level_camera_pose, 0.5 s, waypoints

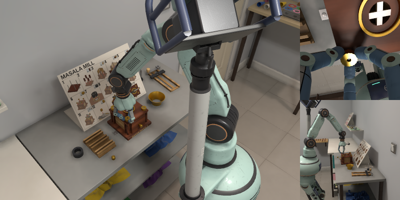R -87 928 868, 9 100 4, 99 -9 10, 19, tips 0 -18 146, 14 8 146, -16 9 146. Base. Camera 1049, 1 68 73, 100 -2 0
R478732467509600504599491510019t500500500i500500500m500500500 B500500500

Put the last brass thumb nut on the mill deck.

R478732467507600504598492519029t500495500i504502500m496502500
